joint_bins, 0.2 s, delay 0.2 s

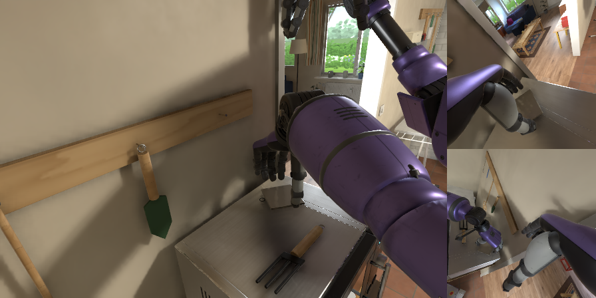R joints 155 41 -94 104 -67 99 -117, 509 -241 504, 0 0 -100, 100 0 0, 168, tips 26 -19 216, 37 182 218, 7 183 219, -22 184 213, -49 181 180. L joints 92 16 -80 97 92 -63 0, 640 -135 43, 1 0 -100, -16 99 0, 124, tips 26 -7 217, 37 -157 219, 7 -157 219, -22 -158 213, -48 -160 190. Torso joints 638. Camera 792 539 501, 5 -91 -42, -100 -2 -9

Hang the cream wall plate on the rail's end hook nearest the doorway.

128 128 128 128 128 128 128 255 128 128 128 128 128 128 128 128 128 128 128 128 128 128 128 127 128 128 128 128 128 128 189 128 128 128 128 128 128 128 128 128 128 128 128 128 128 128 128
